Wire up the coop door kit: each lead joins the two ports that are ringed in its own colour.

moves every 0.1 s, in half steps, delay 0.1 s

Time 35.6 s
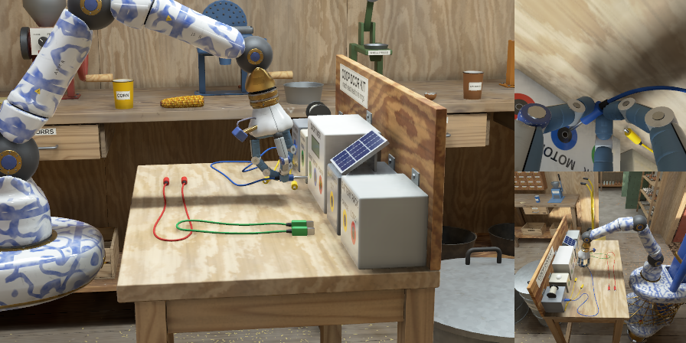C514 R513610677521598502469504595007t500485645i508508643m495507643e423523668

hold
R506498501
R510496500
R511496501
R508496501500498500500
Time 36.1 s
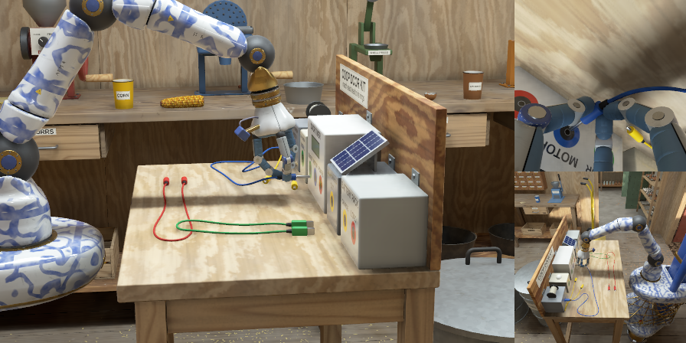C514 R514610677521598502469504595007t500485645i508508643m495507643e424523668

R508498501
R508500501
R507502502
R504502502
R504502502
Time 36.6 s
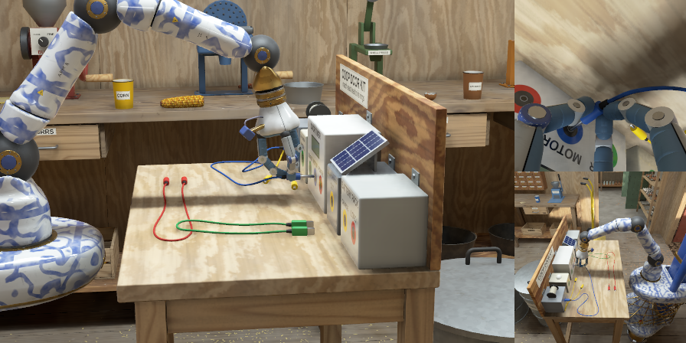C514 R516610677521598503469504595007t500485645i508508643m495507643e426525668

hold
R503502500
R503500500
R503500500
R503498500
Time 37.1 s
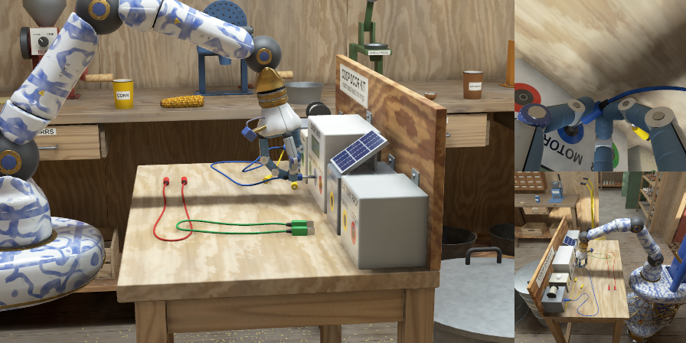C514 R517610677521598503469504595007t500485645i508508643m495507643e427525668

R503498500
hold
hold
R500500500501500489500
R499500498502500477500t500512494i491492494m507491494
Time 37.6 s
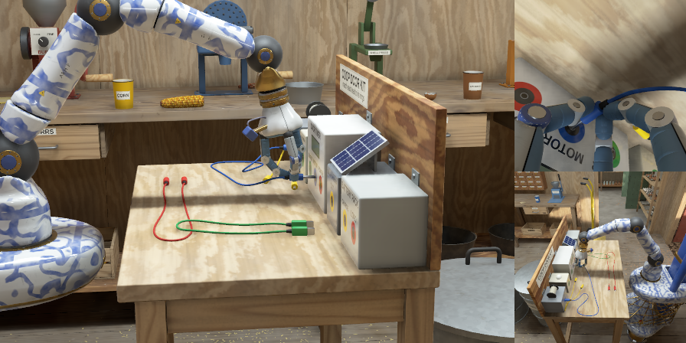C514 R518610677522598503469504595007t500485645i508508643m495507643e427525668

R499498498503500472500t500513494
R500498500503500472500t500514493i489491493m509490493
R500498500503500472500t500512495i492492495m507492495
R499498498504500473500t500511495i493493496m506492496
R499500498503500479500t500512494i492493495m506492495
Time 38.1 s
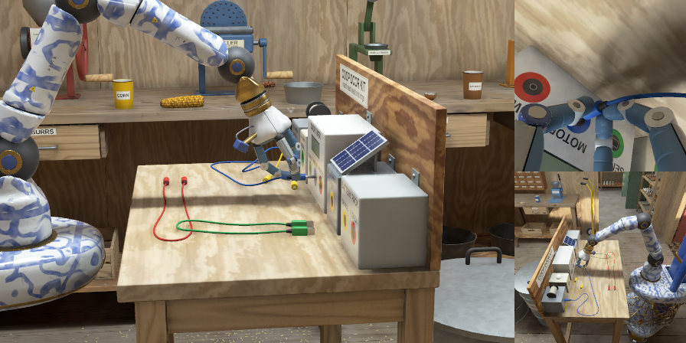C514 R518610678546589505470510595007t500484646i508507643m495507643e417520667

R502500499501500486500t500512495i493493496
R503500500
R503500500500500500500i492492495m507492495
Rt500514493i489491493m509490493
Rt500510495i494494496m504493497
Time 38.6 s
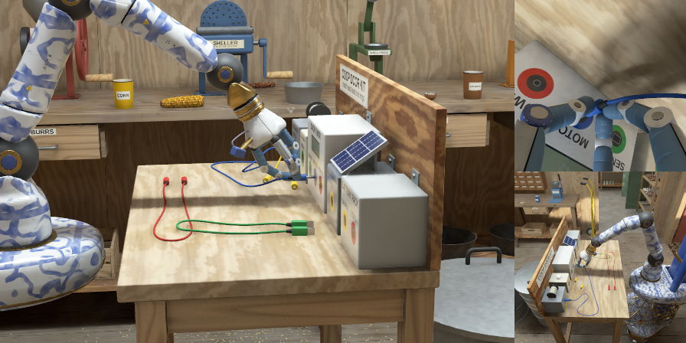C514 R519610677553584506471511595007t500485646i508507644m496507643e414518666

Rt500509496i495494497m503494498
Rt500510495i494494496m504493497
Rt500510496i495494497m503494497
R506500501t500506498i499497499m499496500
R511498501
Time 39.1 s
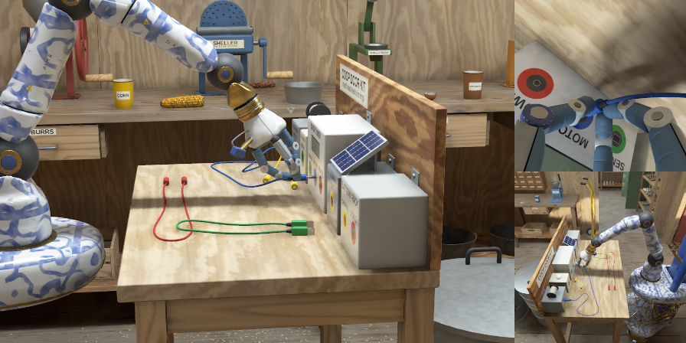C514 R519610678553584506471511595007t500485647i509508645m495507643e414518666

R514500501
R514502501i496495498m500497499
R516502500t500504498i494495497m501498499
R514502501
R517502502
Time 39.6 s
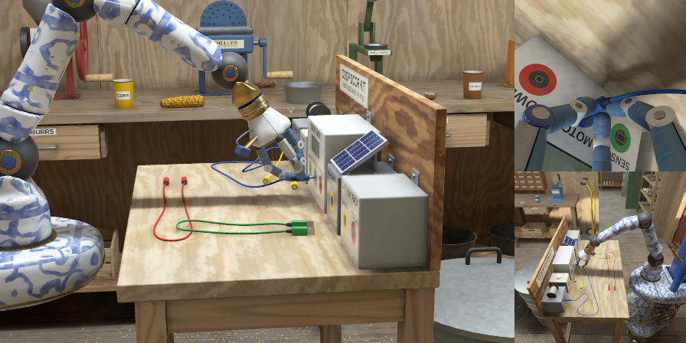C514 R521609678553585506471511595008t500487646i512509646m494506644e416519666

R520502502t500503499i493494496m501499499
R523504502
R523506502t500501500i488493495m499499500
R518510500t500502499i496494498
R516508500
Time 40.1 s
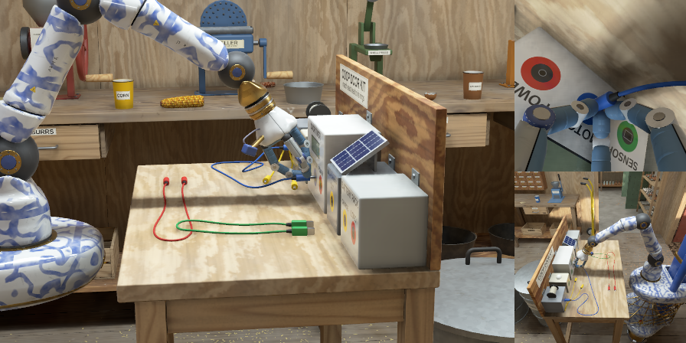C514 R524609678553584506471511595004t500489645i508510644m494504643e418520667

hold
R508508501
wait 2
R503504500
R500500500i499496499
R499500498t500499500i502497500m497502501
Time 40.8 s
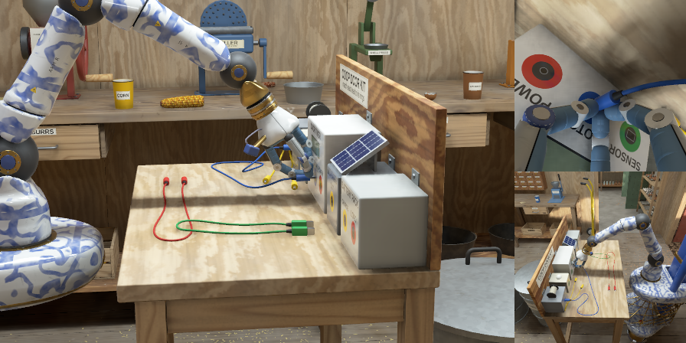C514 R525609678554584506471511595004t500489644i507510644m495504643e419521667

Rt500494501i507500501m492505502
R500500500t500491502i510502502m488507503
Rt500490502i511502502m488507503
Rt500494501i511501503m487506504
Ri509500502m486505504
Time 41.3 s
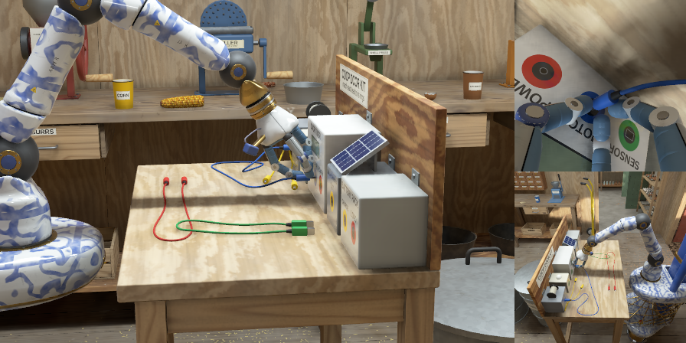C514 R525609678553584506471511595016t500481646i513512645m491508644e419520667

Ri507498502m485505504
R503500500i506497501m484505504
R493504498502502499500t500501500m483505504
R482506497502502496500i502496500m483504504
R478508495501502494500i500496500m486503504
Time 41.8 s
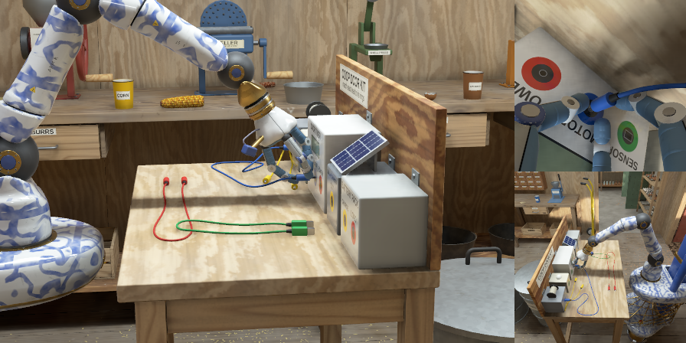C514 R524609678554584507471511595028t500478646i522512648m484511646e418520666

R476508496501502494500i498498499m495500501
R485504497m506498499
Ri498500500m510497498
Ri499500500
Rt500502500i497500500
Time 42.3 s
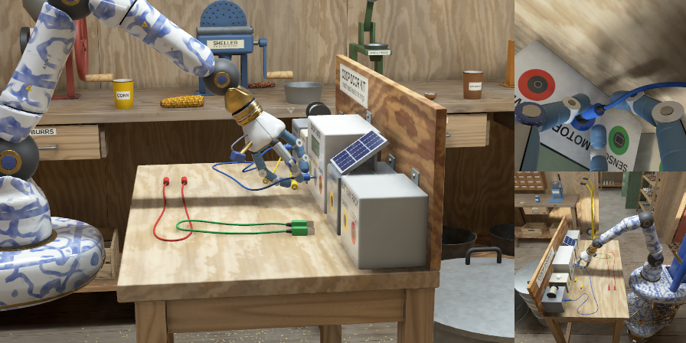C514 R519611677557582507473511596029t500479646i520509647m478512648e414518666

R500500500t500505500i494499500m506497499
R503500500m506497499
Rt500505500i495498500
R500500500t500505500i495497499m505498500
Rt500499500i495497499m504498500
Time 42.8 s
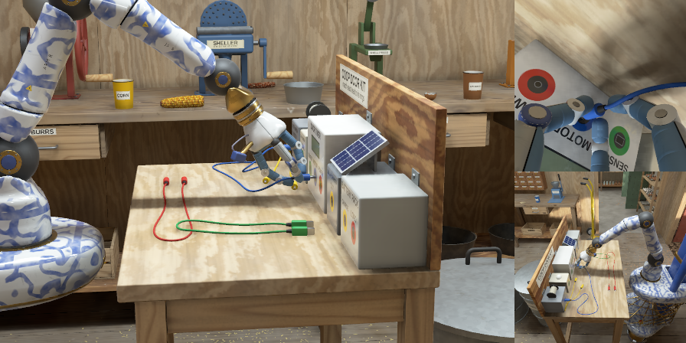C514 R520611677557582506473511596018t500484647i515509647m485508646e414518666

Ri495497500
Rt500506498i493496497m505497497
Rt500515494i484491490m515491491
Rt500518492i482489487m518489488
Rt500517491i482489487m518489488
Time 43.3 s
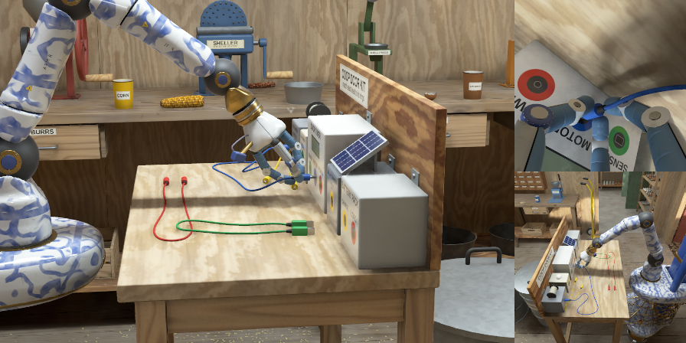C514 R520611677557582507473511596011t500485647i510507646m489507646e414518666

Rt500517491
Ri483488488m517488488
R501498502t500517491m517487488
R504498502t500518491
R504498502i483487487m517487488
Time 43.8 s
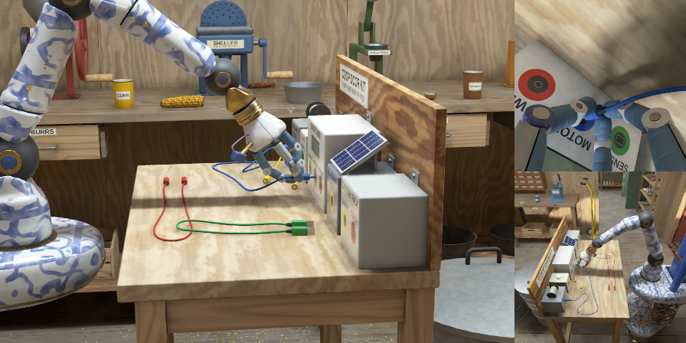C514 R520611677557582506473511596008t500487646i508507645m492509645e414518666

Rt500520489i480486485m519485486
Rt500522487i478484482m521484483
hold
R504498502t500525485i475482478m524482479
R507498502t500528482i472480474m527480475
R510498502t500528481i471480473m528480474
R514498501
R517498502m527479474
R519498505
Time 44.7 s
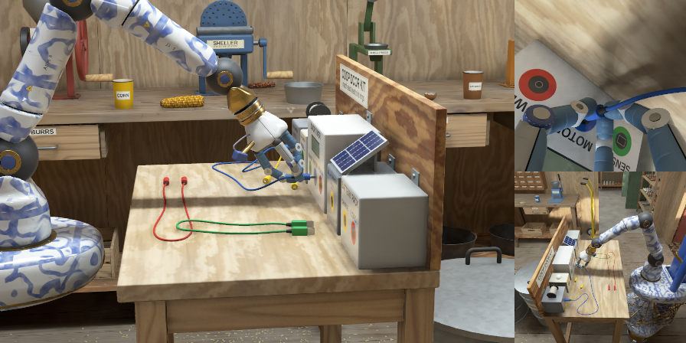C514 R520611677556582506473511596007t500488646i507508645m494509644e415518666

R522498505
R524498504
R521498503
R519498505
R521498503
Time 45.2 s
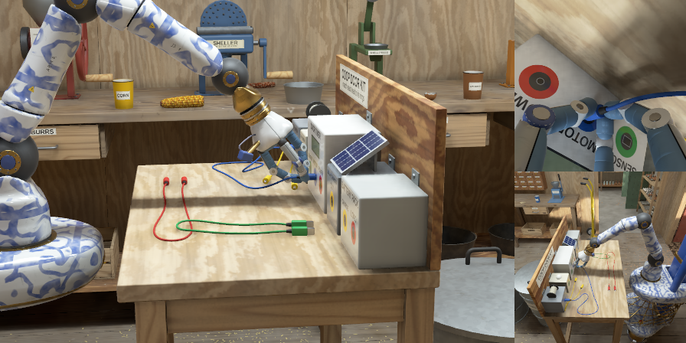C514 R523611677556582506473511596007t500488646i508508645m495509644e418520666

hold
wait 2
R513498503t500524486i474482478m522481480
R506498501t500521488i477483482m519483484
R503498500500500497500t500519490i480485484m517484486
R500498500t500518491i482486486m515485488
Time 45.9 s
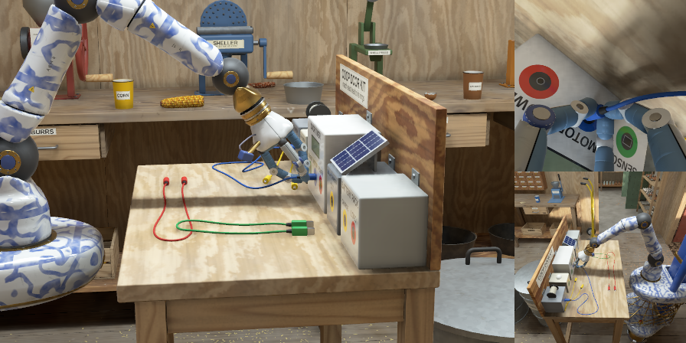C514 R523611677557582506473511596007t500488646i508508645m494510644e417519666

R500498500t500517491i483486487m514486488
R499498498t500516491i484487488m514487489
Rt500516492i485487489m513487490
Ri485488489
Rt500515492i486488489m513487490
hold
Ri486488490m513489491
Rt500510495i492491493m507492494
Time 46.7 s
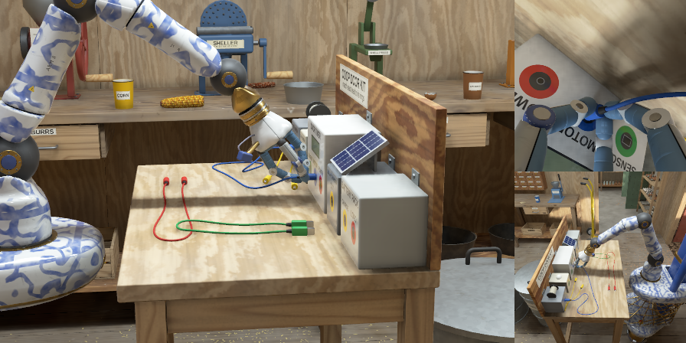C514 R523611677557582506473511596008t500487646i508508645m493509645e417519666

Rt500499498i502498498m497498499
Rt500492500i510502501m490502501
Rt500491500i511502501m489502502
Rt500492501i512502502m488502502
Rt500497500i509502501m494501501
Ri507501501m498500500
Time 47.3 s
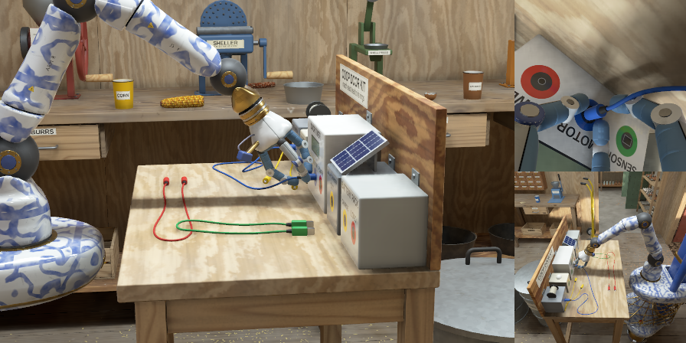C514 R523611677557582506473511596027t500478646i518511646m481511646e417519666

R498498501t500501500
R496496501m501499500
R491492502i499500500
R490482500501500504500t500502500i496499499m503498499
R491470495499500508500t500506497i490495496m509495496
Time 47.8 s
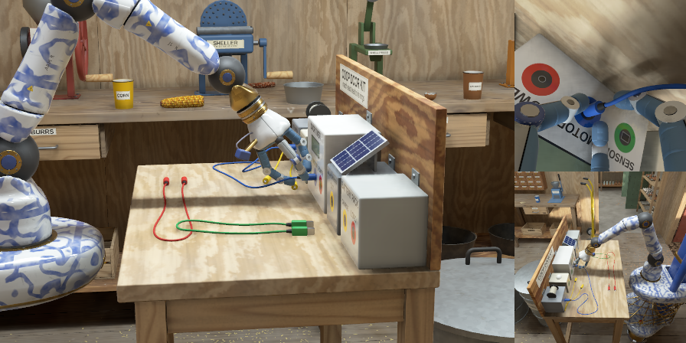C514 R521608677556582506473511596029t500479646i521512647m481511646e415518666

R491454479497500518500t500501500i498500500m501500500
R489442462497500531500t500504498i493496497m506497498
R491448440498502538500t500497502i502501502m496503502
R495462421496504539500
R499480405497508534500
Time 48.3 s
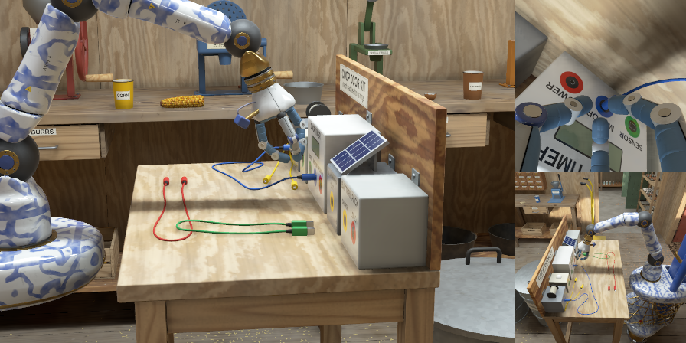C514 R518596664532595503473506596022t500480646i517510646m484509646e419520662

R503498394499512524500
R504516392500516513500e535520476
R505530397501518504500e526516478
R505544418503518500500
R503552438502516499500
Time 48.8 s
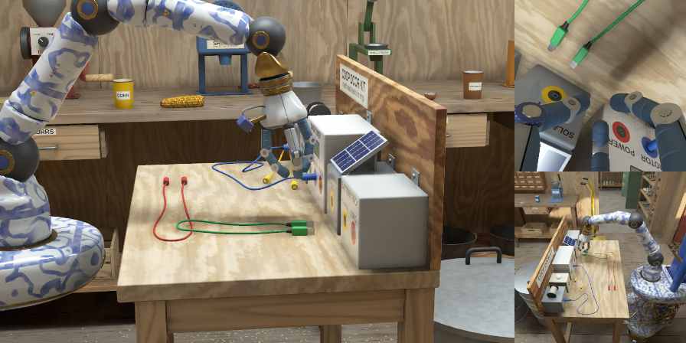C514 R519600639521598501485502599025t500479647i518510647m482511646e427525656

R503542463500510500500
R501528486
R500516497499502498500
hold
R498498501500500500500
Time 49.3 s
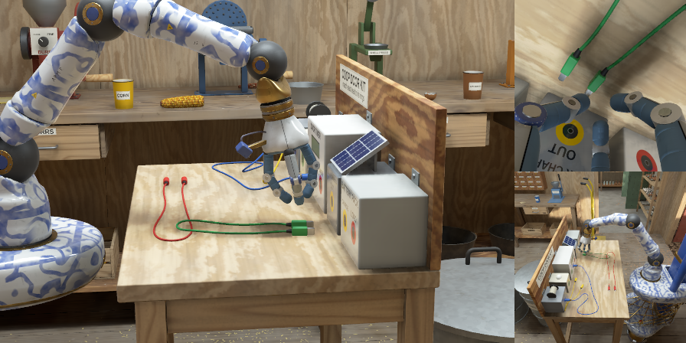C514 R519609632521598500492502600025t500479647i518510647m482511646e430527653

hold
hold
R499512496t500498500i502501500m498501500
R498528491500498500500
R497544490
R496552493500498500500
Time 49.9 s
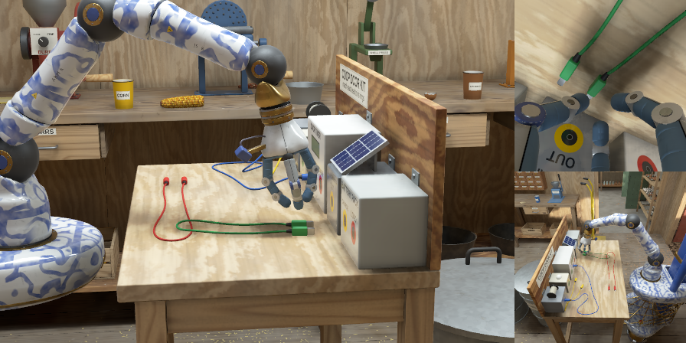C514 R519612631521598501491501600028t500478647i519511647m481511646e431527653

R497542497
R499526498
R499512498
hold
Rt500502500i502500502m501499500
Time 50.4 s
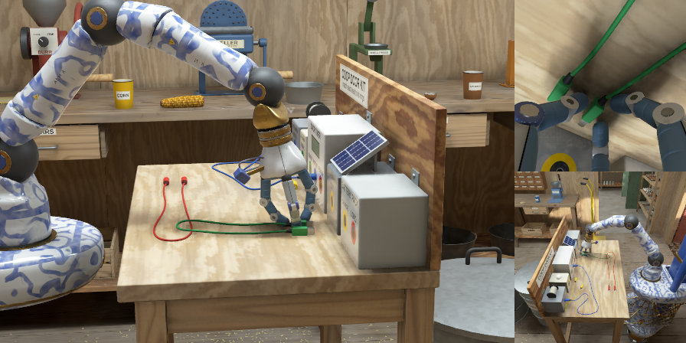C514 R518620631521598501490501599028t500477647i517511645m481512646e433529652

R502508499t500506498i496497499m506496498
Rt500513494i488492494m515491492
Rt500520490i479487488m524486486
Rt500518491i481488488m521487486
Rm516489490
R501502502
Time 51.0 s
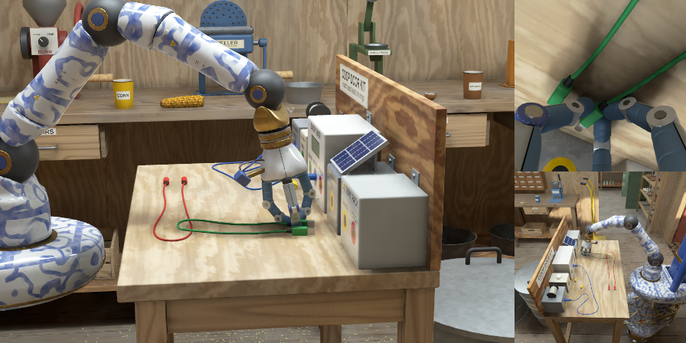C514 R518621630521598501490501599007t500485644i508507642m494507641e433529652

Rt500517492i485489490
R501504502i485489489
R500506500
R500508500t500518491i484488489m513488490
hold
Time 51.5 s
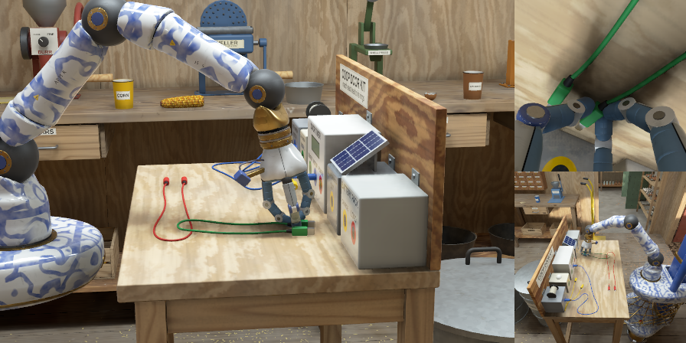C514 R518621630521598500490502599007t500485644i508507642m495507641e433529652

R501508502
hold
R501506502
R501500502
R501488502
R500472500i483488488m514488489
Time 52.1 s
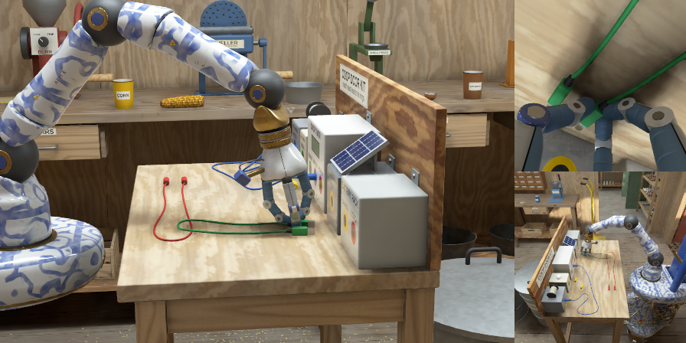C514 R518621630521598500490502599007t500485645i508507643m495507642e433529652

R499462498t500513494i489491493m508491494
R500462500i490491493
R500468500
R500478500
R500488500
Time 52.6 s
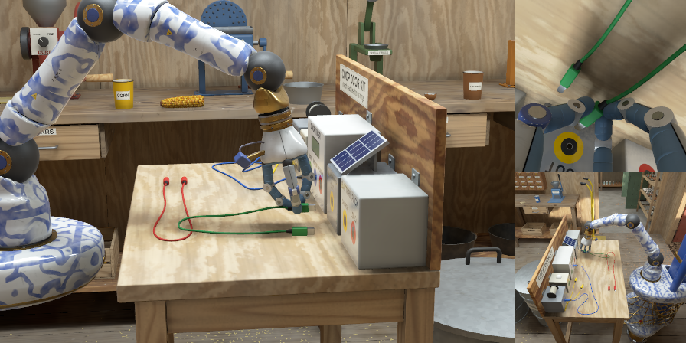C514 R518612630521598501490501599007t500485645i508507643m495507642e430527652

hold
hold
hold
R497488505
R490474513
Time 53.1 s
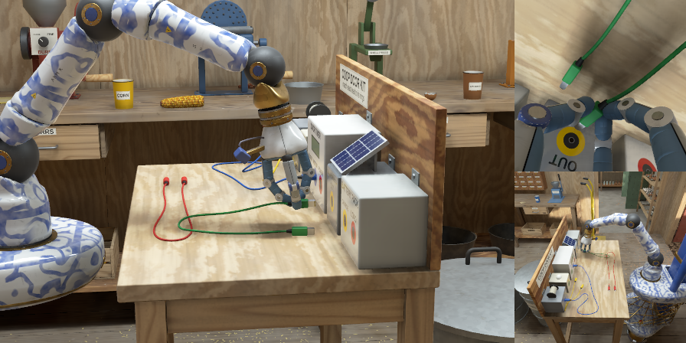C514 R518611631521598501490501599007t500485645i508507643m495507642e430527652

R475464536500500503500
R460464559
R451470572500498503500t500515493i488490492m509491493
R446478579500496503500
R444486580500492503500t500517491i486489490m512489491
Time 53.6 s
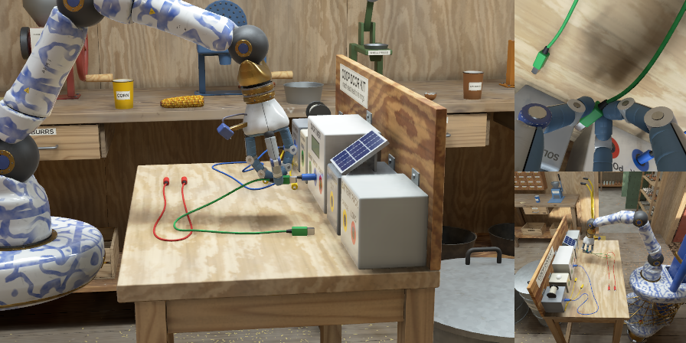C514 R507602647520598500489502599007t500485646i508507643m495507642e417519658

R443492581501486504500t500519489i483488487m514488489
R443498581501484504500t500520489i482487486m515487488
R446502582500482503500
R446506582500480503500
R444510580498480501500
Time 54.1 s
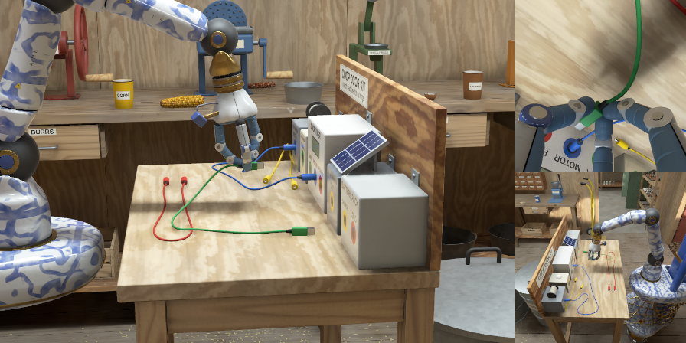C514 R493601667518598502475502597006t500485646i507507643m495507642e406514661

R444516580500478500500
R444520580501476502500t500518491i484488489m513488490
R447528577501476502500t500520489i482487487m515487488
R449536573500476500500
R457546564498478501500i482487486
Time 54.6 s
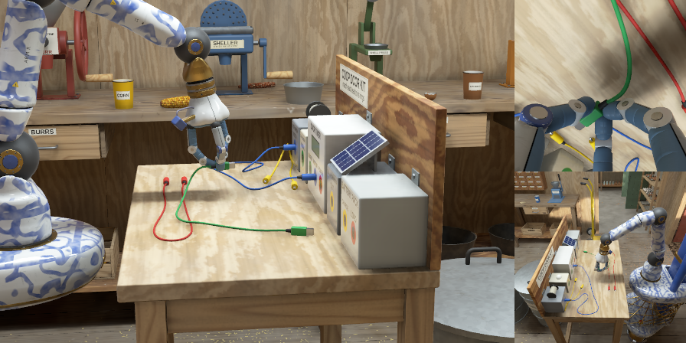C514 R476609691517598505452503588006t500485646i507507643m495507642e396512664

R465552552500480503500m516487487
R477550535501484502500
R484544518502488499500
R492532509500492500500
R498520504500496500500t500515493i488490492m510490493
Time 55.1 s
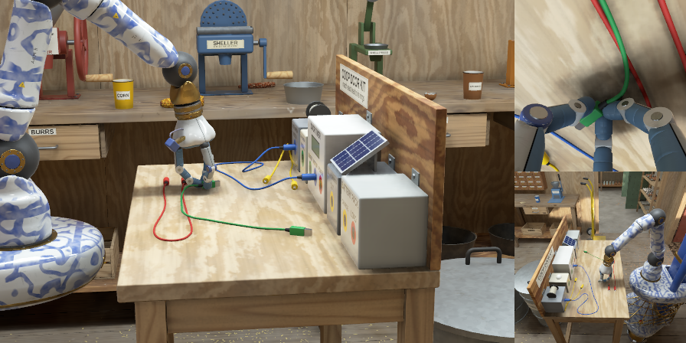C514 R470621700516598507441503581006t500485646i507507643m495507642e399513666

R500510500t500514493i489490492m509491493
Rt500516492i486489490m511489491
Rt500518491i484487488m514488489
Rt500520489i482486486m516486487
R498510501498500501500
R497508505484500493500
